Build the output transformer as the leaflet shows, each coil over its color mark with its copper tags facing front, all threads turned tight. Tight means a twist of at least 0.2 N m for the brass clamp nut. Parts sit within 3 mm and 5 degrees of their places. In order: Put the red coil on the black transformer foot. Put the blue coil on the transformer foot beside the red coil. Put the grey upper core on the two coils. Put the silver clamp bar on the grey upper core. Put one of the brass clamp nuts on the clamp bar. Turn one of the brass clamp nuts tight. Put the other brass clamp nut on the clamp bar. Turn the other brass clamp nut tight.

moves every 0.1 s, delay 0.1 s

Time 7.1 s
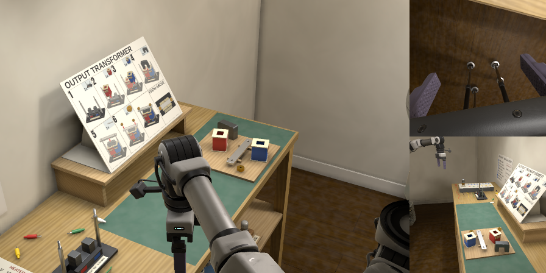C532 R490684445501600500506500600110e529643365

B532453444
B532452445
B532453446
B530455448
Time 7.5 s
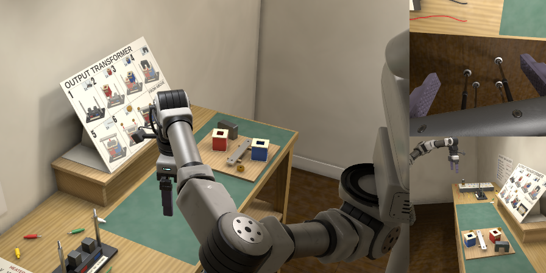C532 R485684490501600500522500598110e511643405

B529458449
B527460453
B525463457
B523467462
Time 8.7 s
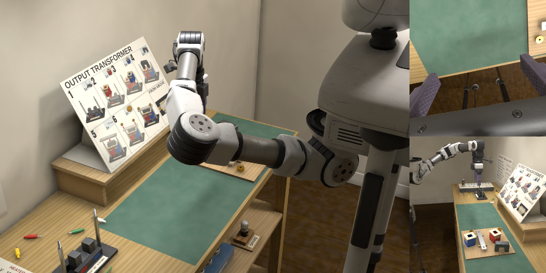C532 R493684570501600500548500588110e495643481

hold
hold
hold
hold
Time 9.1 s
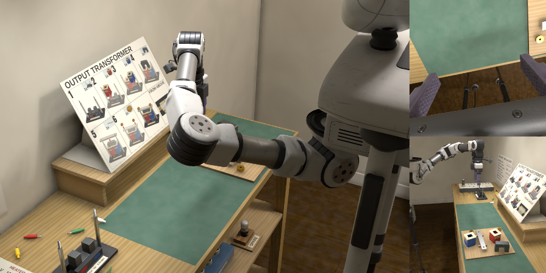C532 R493684570501600500548500588110e495643480

R503504509500489500497
R506509519500476500492
R510515531500462500500
R512519538501453500492e492500534
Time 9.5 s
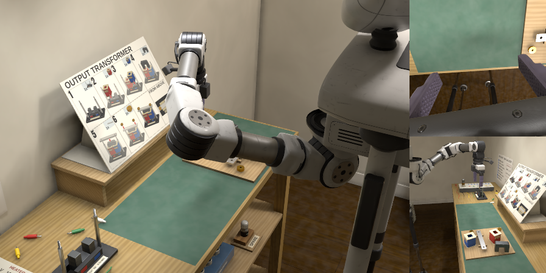C532 R495687574501600500528500596102e495641484

R514521542501447500500e491504540
R514522544501444500495e490511543
R514521544500443500500e495505544
R514522545501443500495e497505545
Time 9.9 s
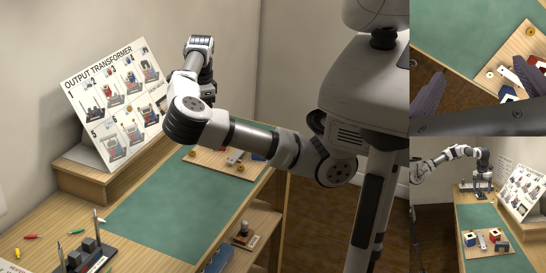C532 R500695592501600500454500589092e492642499

R514522544501444501500e501501544
R515522544501444501494e502505545
R515521545501443500500e505505545
R515522545501443500497e508504546
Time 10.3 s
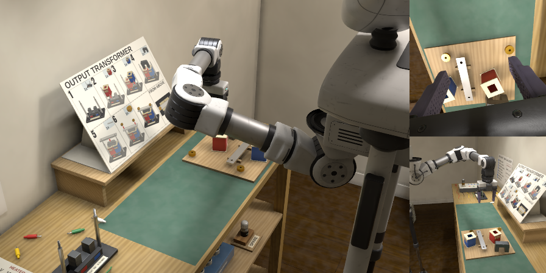C532 R506704610500600500405500530081e491643518

R514523544501443500500
R514523543501443500500
R513526542501443500500
R512529540501444500500
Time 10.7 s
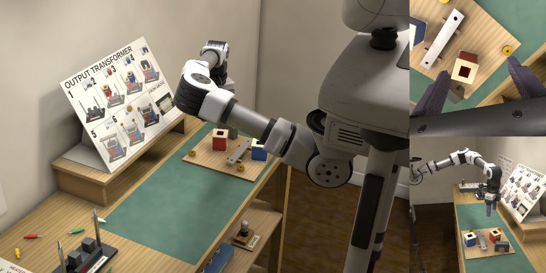C532 R512714628500600500412500452078e495645537

R510532534501446500500
R508533526501451501500
R505529516501462501500
R502522508501473500500
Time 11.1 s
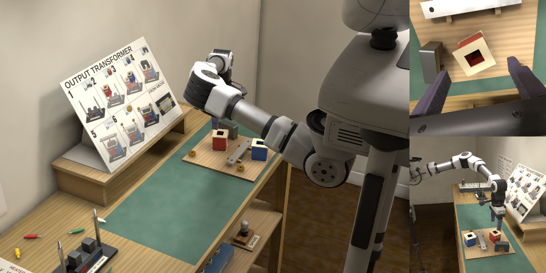C532 R516727640500600499466499406078e501650552

R500512502501486500500
R500504500501495500500
hold
R500499500500500500500
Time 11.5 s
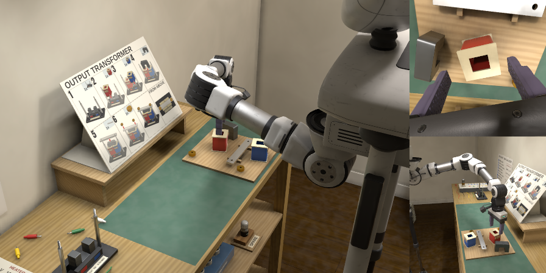C532 R517731641500600500484500401078e502652554

R500501500
R500505499
R500511498
R499517498
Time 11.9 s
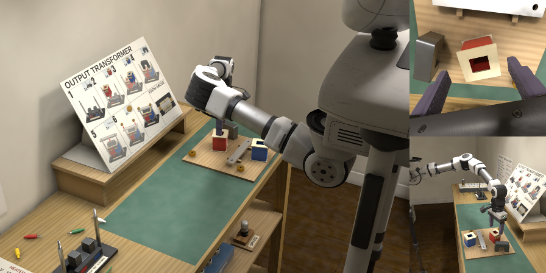C532 R517732641500600500484500401078e502652554

R499521498
R500520499
R501516500
R500509500
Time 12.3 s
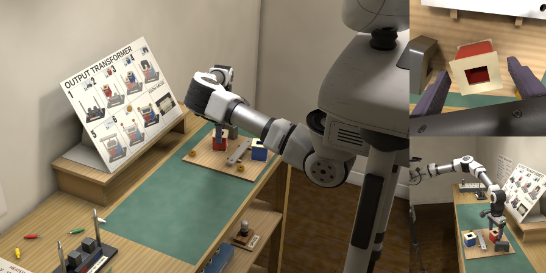C532 R517740640500600500484500401078e501656555

hold
hold
R500500500500500500466
hold
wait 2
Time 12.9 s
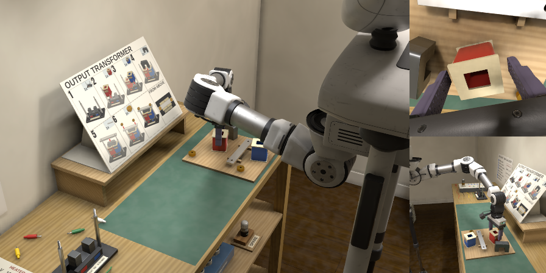C532 R517742640500600500484500401078e501657555

hold
hold
hold
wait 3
R500486500500502500500
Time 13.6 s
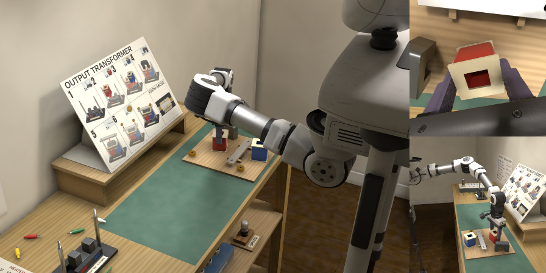C532 R517742640500600500484500401056e501657555

R499471498500505500500
R494454491500510500500
R487446481500515500500
R478448469500517500500
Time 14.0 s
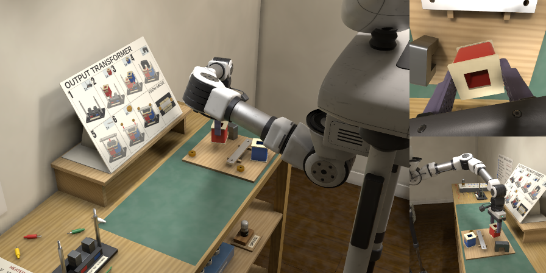C532 R515729638500600500474500403056e501652552

R472457459500518500500e483485453
R466469450499519500500e479499446
R463478446499519500500e482500443
R462485444499518500500
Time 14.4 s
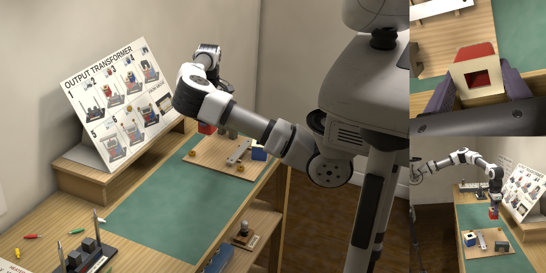C532 R503714621500600500450500413056e495645534

R461489444500518500500
R461492443500519500500
R461493443499519500500
R462493443499518500500
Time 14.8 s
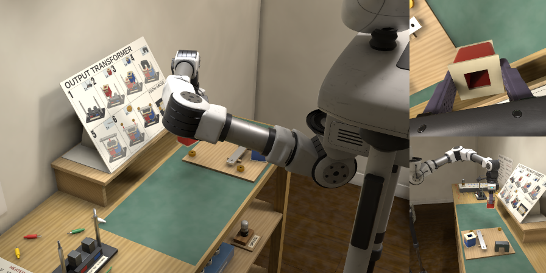C532 R488710598500600501429500430056e490644510

R462493444499518500500
R462493444500518500500
R462493444500518500500
R462493443499518500500
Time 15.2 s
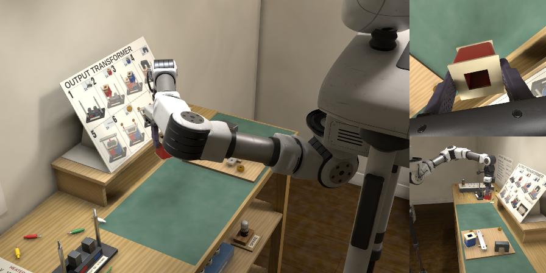C532 R472707576500600501413500450056e492646489

R462493444499519500500
R462493444499519500500
R462493444500519500500
R462493443500518500500
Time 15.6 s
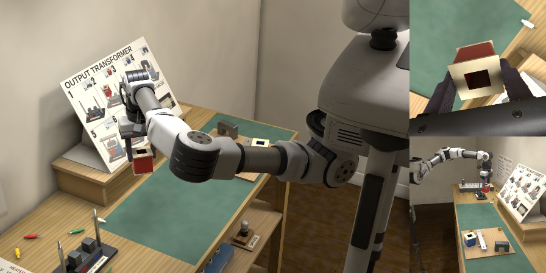C532 R456705553500600500403500474056e496648473

R462493444499518500500
R462493444499518500500e510500482
R462494444499519500500
R462497444500519500500
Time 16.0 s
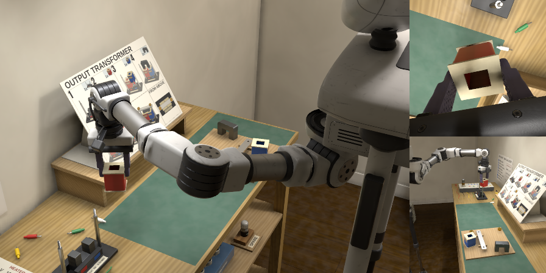C532 R440702530500600500400500500056e500650463

R463502444500519500500
R464512446500518500500
R466522450499518500500
R473535461499518500500
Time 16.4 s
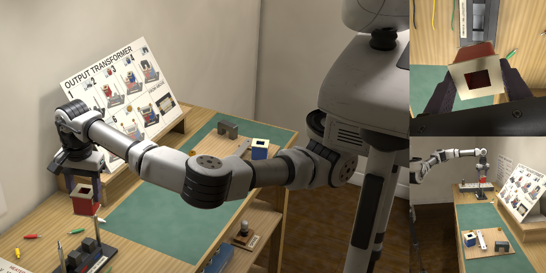C532 R425705507501600501403500526056e502654459

R481542473499517501500
R490539486500513501500
R496529494500509501500
R499515499
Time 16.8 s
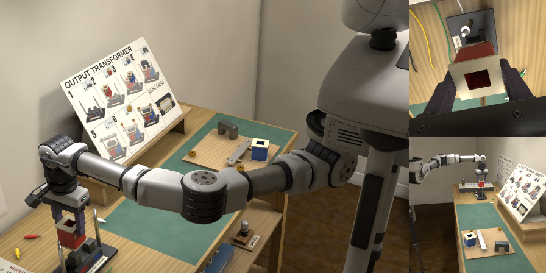C532 R418721497500600500411500545056e500663458

R500505501
hold
hold
R501500497
R502501495
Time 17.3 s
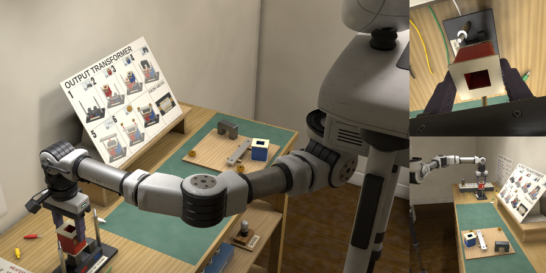C532 R418724497500600500412500547056e500665458

R502503494
R501504496
R500505498
R500506499
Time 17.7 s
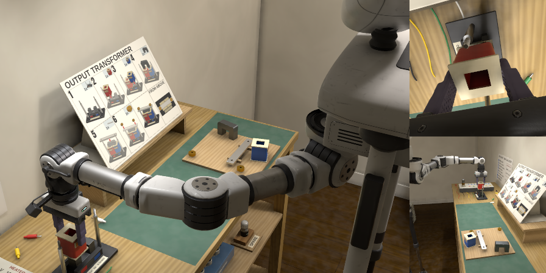C532 R419725495500600500412500547056e501666457

R500507500
R501509500
R500512500
R500514500
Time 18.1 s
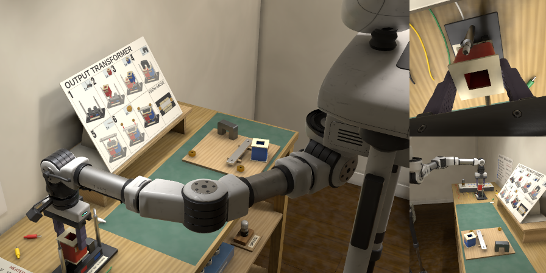C532 R419729495500600500412500547056e501668456

R500513500
R501510500
R501506500
R500504501
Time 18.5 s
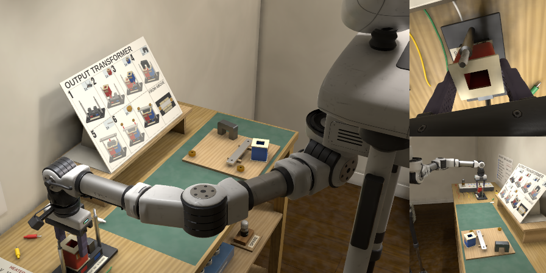C532 R419734495500600500412500547056e501670456

R500502501
hold
hold
R500503501500500500516
hold
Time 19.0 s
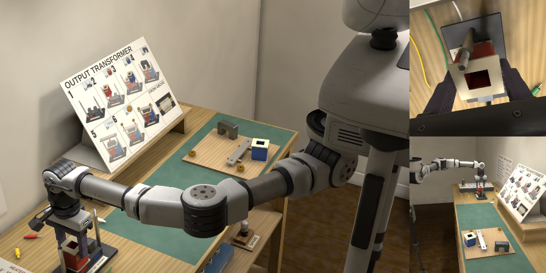C532 R419735495500600500412500547056e501671457

hold
hold
hold
hold
hold
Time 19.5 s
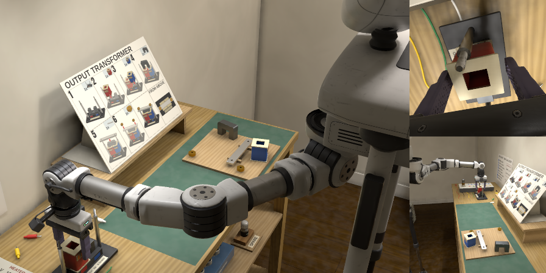C532 R419736495500600500412500547072e501671457

hold
R500487500
R501472501
R507459506
R516456515500498500500
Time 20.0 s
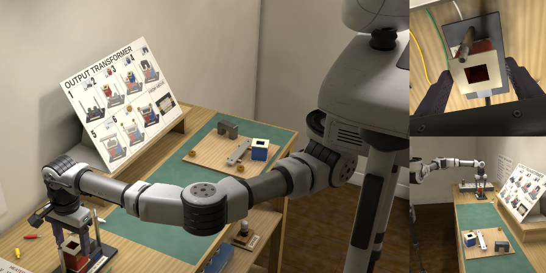C532 R419731495500600500412500547072e501668456

R528461528500497500500
R539471539500497500503
R545484546500498500500
R548492548501497499500
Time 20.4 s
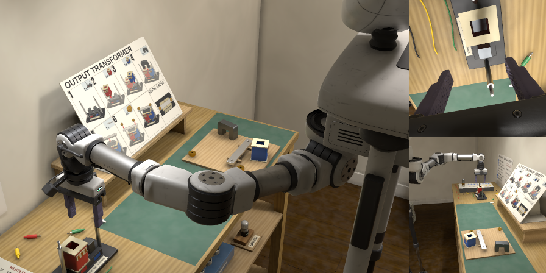C532 R429715505499600500411500545072e504659454

R549499549501497499500
R549502549501497499500
R549504549
R549503549500497500500
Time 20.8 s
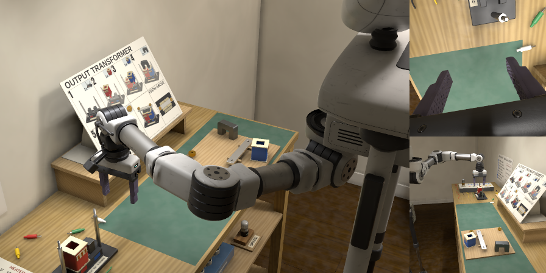C532 R449713525500600500409500541075e505656453

R549503550500497500500
R549503550501497499500
R550503549501497499500
R550503549501497499503
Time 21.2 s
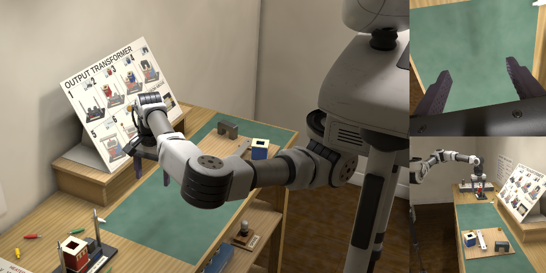C532 R469715544500600500407500538075e501654460

R549503549501498500500
R548503549500498500500
R549503549500497500500
R549503549501497499500
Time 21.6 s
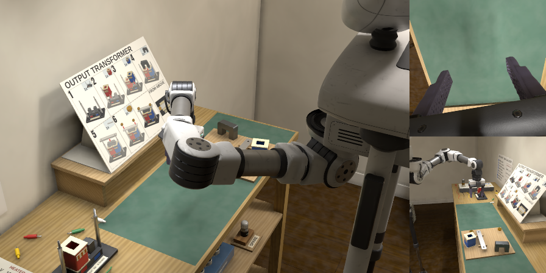C532 R489716564499600500406500534075e495651474

R549503548501497499500
R549503548
R549503549500498500500
R549503549500497500500
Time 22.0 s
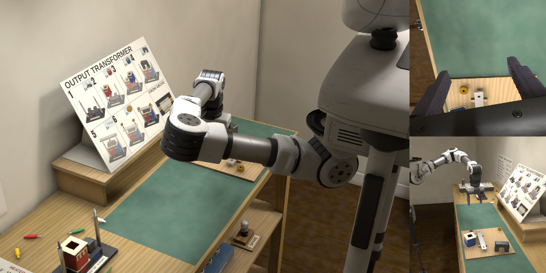C532 R509717584500600500405500530078e490649496

R549503549501497500500e502502564
R549503548501497500500
R549505548501497500500
R548508548
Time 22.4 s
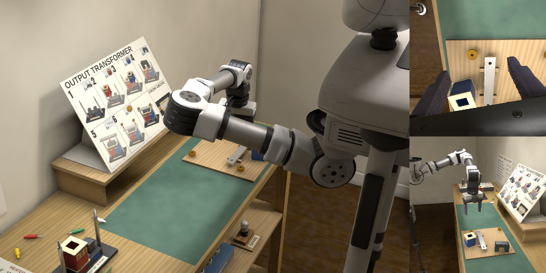C532 R529718603500600500404500526078e490648523

R544515544501498499500
R538523537501497499500
R524526524
R512524513
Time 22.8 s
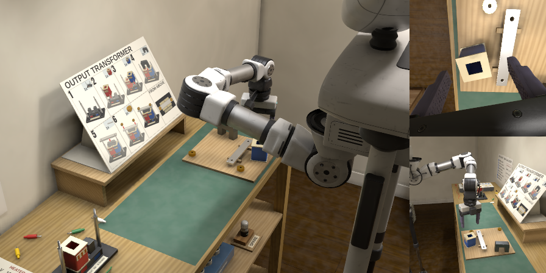C532 R548724621500600500403500522078e498652547

R503515504
hold
hold
hold
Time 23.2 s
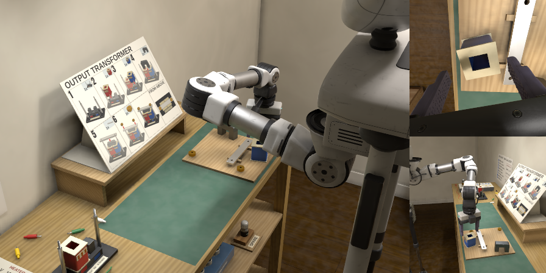C532 R551731624500600500402500522078e499655551

R499505500
R498511500
R498518500
R498521500
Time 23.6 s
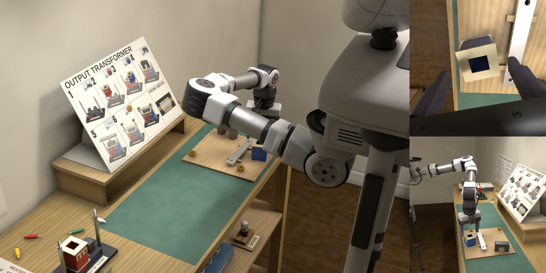C532 R550733624500600500402500522078e499656551

R499521499
R500517500
R500510500
hold
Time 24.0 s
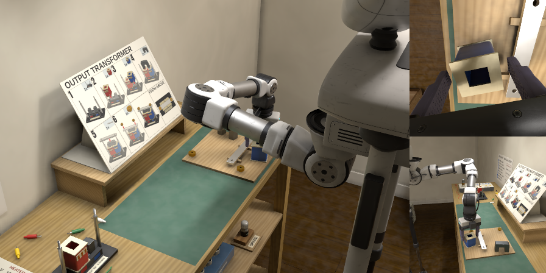C532 R550741624500600500402500522078e499660552

hold
R500500500500500500466
hold
hold
hold
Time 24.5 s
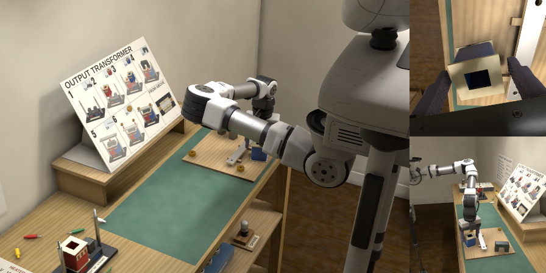C532 R550742624500600500402500522074e499661552

hold
hold
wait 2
R498488498
R493475494
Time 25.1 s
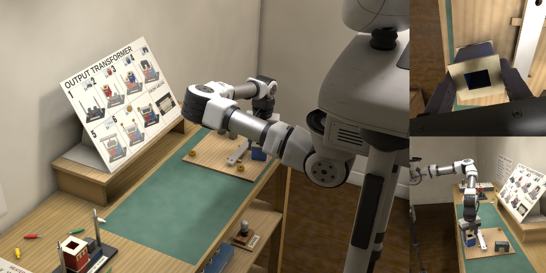C532 R550742624500600500402500522056e499661552

R481467482500501501500
R469468469500502500500
R458473461500503500500
R454478458499503500500
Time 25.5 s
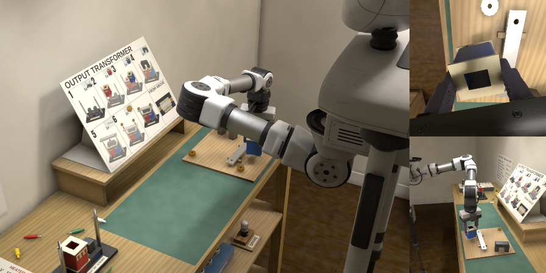C532 R543731618500600501403500523056e495654542

R453481456499503500500
R453481456
R453481456500502500500
R453481456499503500500
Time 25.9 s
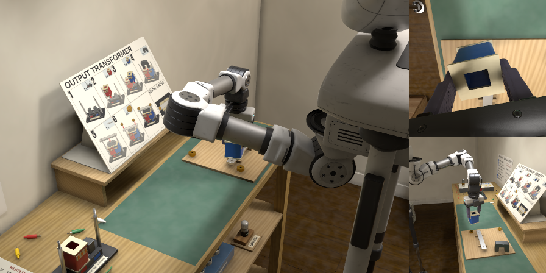C532 R524723600500600501404500527056e489649517

R453481457499503500500
R453481457499502500500
R453481456500502501500
R453481456500502501500
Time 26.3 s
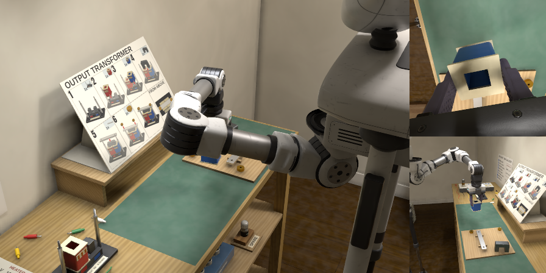C532 R505716583501600500405501531056e490647494

R453481456500503500500e512504455
R454481457499503500500
R454481457
R454481457499502500500
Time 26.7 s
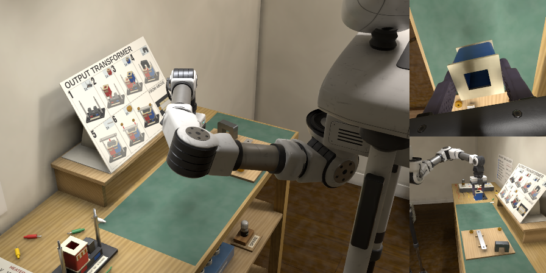C532 R486708565500600500406500534056e495648474

R453480456500503500500
R453481456
R453481457500502500500
R454481457499502500500
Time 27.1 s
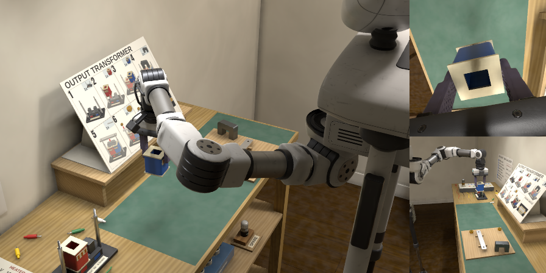C532 R467701547500600501407500537056e501648463

R454481457499503501500
R454481457500503501500
R453481457
R453483457499502500500
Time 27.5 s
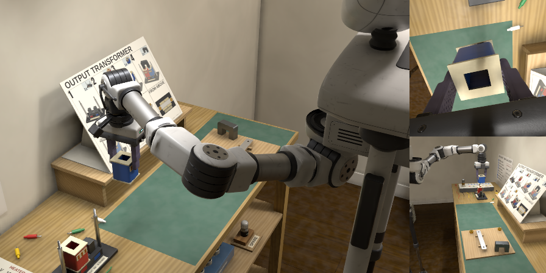C532 R448693530500600500409500541056e503648459

R455491458499502500500
R458503462499503500500
R467523470500502501500
R477541480500502501500
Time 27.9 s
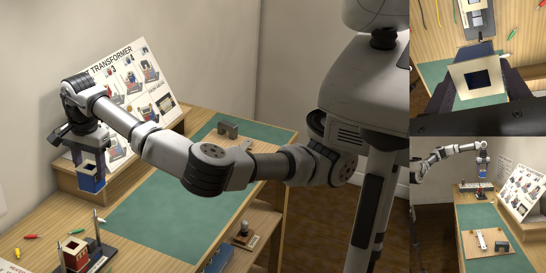C532 R429690512501600500410501544056e502649461

R488553490499502501500
R496554498499503500500
R500543502
R501529501
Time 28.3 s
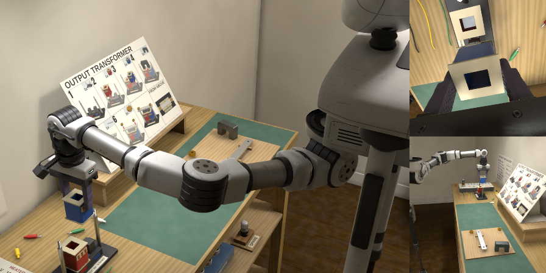C532 R423709507500600500412500547056e500658460

R501514500
hold
R500499501
hold
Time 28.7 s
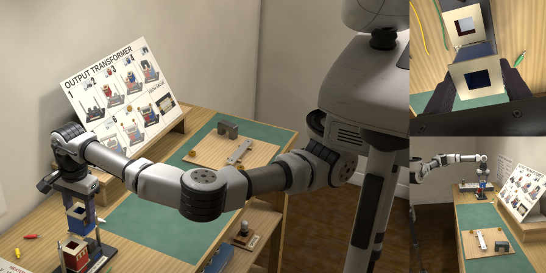C532 R423717507500600500412500547056e500662459

hold
R503500500
R506501499
R506502499
R504503499
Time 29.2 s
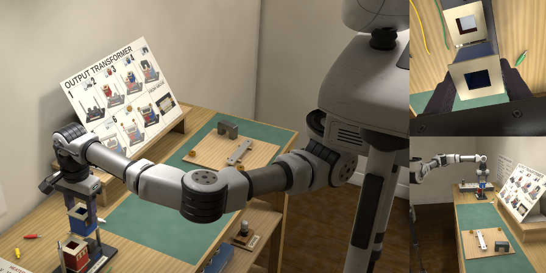C532 R424718507500600500412500547056e500663458

R502505500
R501507500
R501511500
R501514500
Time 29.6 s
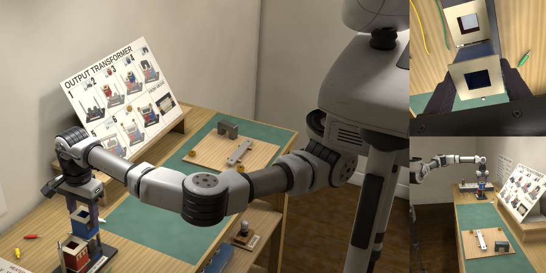C532 R425721507500600500412500547056e501664457

R500514500
R500512500
R500510500
R500510500
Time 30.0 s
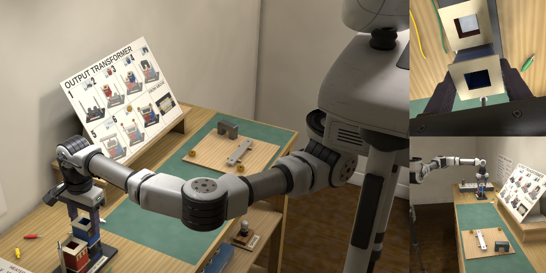C532 R425727507500600500412500547056e501667457

R500512500
R500514500
R501513500
R501510501
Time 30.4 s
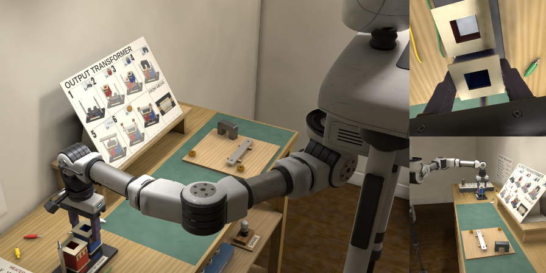C532 R425733507500600500412501547056e501669457

R500507501
R500505501
hold
hold
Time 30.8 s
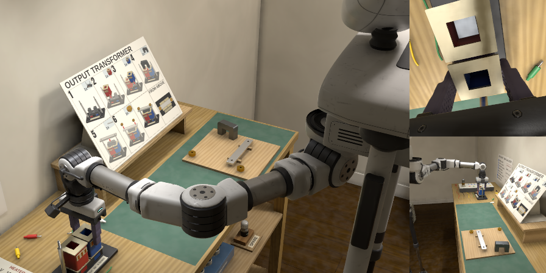C532 R425735507500600500412500547056e500671457

R501502500500501500516
hold
hold
hold
